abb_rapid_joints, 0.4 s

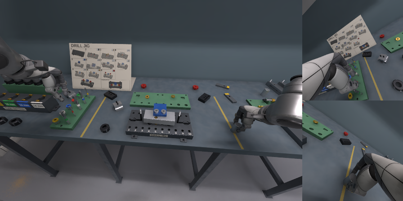R joints 101 97 -108 128 -119 54 -106, 495 -356 39, 0 0 -100, 99 -16 0, 11, tips 15 31 134, 17 69 135, 6 48 75, -11 43 66. L joints 103 110 -85 127 -95 72 -125, 462 379 192, 0 0 -100, -97 -23 0, 6, tips 16 -34 134, 17 -67 135, 7 -47 80, -11 -43 71. Torso joints 617. Base. Head 5 40. Camera 138 7 466, 76 7 -65, 9 -100 0
T_ROB_R: MoveAbsJ [101.0,96.8,-108.3,128.4,-119.1,53.5,-106.0], vmax, fine, tool0;
T_ROB_R: g_MoveTo 11.0;
T_ROB_R: Set_thumb [15.4,31.1,133.8];
T_ROB_R: Set_index [17.1,69.0,135.4];
T_ROB_R: Set_middle [6.5,47.5,75.1];
T_ROB_R: Set_ring [-11.0,43.5,66.3];
T_ROB_L: MoveAbsJ [102.8,109.5,-84.5,126.7,-95.2,71.6,-124.9], vmax, fine, tool0;
T_ROB_L: g_MoveTo 6.4;
T_ROB_L: Set_thumb [15.8,-34.2,134.4];
T_ROB_L: Set_index [16.5,-67.2,135.2];
T_ROB_L: Set_middle [7.2,-46.6,79.9];
T_ROB_L: Set_ring [-10.8,-43.3,71.3];
Set_torso [617.4];
Set_base [0.0,0.0,0.0];
Set_head [5.0,40.1];

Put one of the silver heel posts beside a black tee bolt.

T_ROB_R: MoveAbsJ [101.8,97.4,-107.8,128.4,-117.5,54.2,-107.3], vmax, fine, tool0;
T_ROB_R: g_MoveTo 0.0;
T_ROB_R: Set_thumb [17.2,50.5,127.9];
T_ROB_R: Set_index [19.5,50.5,129.5];
T_ROB_R: Set_middle [6.5,47.5,71.2];
T_ROB_R: Set_ring [-11.1,45.0,61.5];
T_ROB_L: MoveAbsJ [102.8,109.6,-84.5,126.7,-95.2,71.6,-124.9], vmax, fine, tool0;
T_ROB_L: Set_thumb [15.8,-34.2,133.6];
T_ROB_L: Set_index [16.4,-67.0,135.1];
T_ROB_L: Set_middle [7.1,-46.6,80.1];
T_ROB_L: Set_ring [-10.8,-43.3,71.4];
Set_base [0.0,0.1,0.0];
